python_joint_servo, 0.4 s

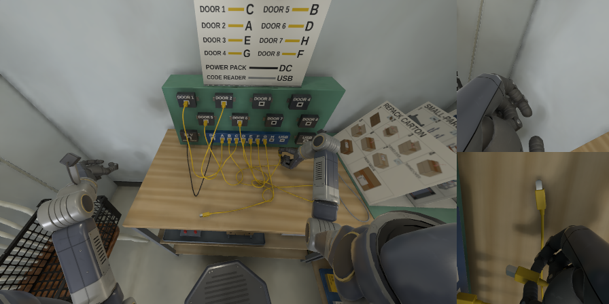R joints 44 32 -19 80 36 -93 116, 559 -338 80, 68 62 -39, -22 -33 -92, 2, tips 18 34 107, 18 58 108, 7 45 63, -10 43 56, -22 42 51. L joints 71 11 -49 122 6 -63 72, 510 350 222, 79 -31 -52, -38 -93 -3, 15, tips 17 -26 107, 17 -68 108, 7 -44 74, -10 -40 66, -21 -39 59. Torso joints 608. Base. Head -9 48. Camera 111 -13 648, 66 -11 -74, -16 -99 0
right.servo_j([0.759, 0.550, -0.333, 1.402, 0.635, -1.625, 2.023])
right.gripper.move(0.002)
right.move_thumb(0.018, 0.034, 0.107)
right.move_index(0.018, 0.058, 0.108)
right.move_middle(0.007, 0.045, 0.063)
right.move_ring(-0.010, 0.043, 0.056)
right.move_little(-0.022, 0.042, 0.051)
left.servo_j([1.239, 0.189, -0.860, 2.134, 0.105, -1.091, 1.258])
left.gripper.move(0.015)
left.move_thumb(0.017, -0.026, 0.107)
left.move_index(0.017, -0.068, 0.108)
left.move_middle(0.007, -0.044, 0.074)
left.move_ring(-0.010, -0.040, 0.066)
left.move_little(-0.021, -0.039, 0.059)
torso.move(0.608)
base.move(0.000, 0.000, 0.000)
head.move(-0.164, 0.834)

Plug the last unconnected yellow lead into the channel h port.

right.servo_j([0.714, 0.626, -0.213, 1.086, 0.967, -1.519, 1.784])
right.gripper.move(0.000)
right.move_thumb(0.021, 0.055, 0.093)
right.move_index(0.023, 0.037, 0.094)
left.move_thumb(0.017, -0.026, 0.106)
left.move_ring(-0.010, -0.040, 0.065)
head.move(-0.167, 0.834)
